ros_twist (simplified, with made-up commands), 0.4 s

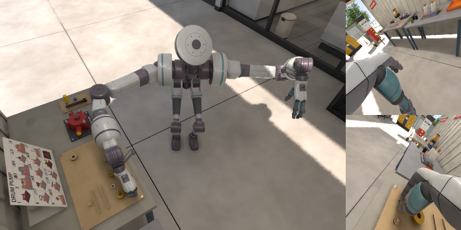R 907 -375 24, 3 1 -100, 89 45 3, 5, tips 20 39 153, 24 77 155, 9 54 85. L 508 568 259, 0 0 -100, -100 0 0, 119, tips 21 14 152, 30 -130 154, 6 -130 154. Base. Camera 1401 -158 1230, -66 1 -75, 2 100 0

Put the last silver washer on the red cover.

right_twist: {linear: {x: -0.069, y: -0.069, z: 0.093}, angular: {x: 0.00, y: 0.00, z: 0.00}}
right_gripper: {position: 0.000}
right_thumb: {thumb_x: 0.000, thumb_y: 0.000, thumb_z: 0.000}
right_index: {index_x: 0.000, index_y: 0.000, index_z: 0.000}
right_middle: {middle_x: 0.000, middle_y: 0.003, middle_z: -0.003}
left_twist: {linear: {x: 0.000, y: 0.000, z: 0.000}, angular: {x: 0.00, y: 0.00, z: 0.00}}
left_gripper: {position: 0.119}
left_thumb: {thumb_x: 0.000, thumb_y: 0.000, thumb_z: 0.000}
left_index: {index_x: 0.000, index_y: 0.000, index_z: 0.000}
left_middle: {middle_x: 0.000, middle_y: 0.000, middle_z: 0.000}
cmd_vel: {linear: {x: 0.000, y: 0.000}, angular: {z: 0.000}}
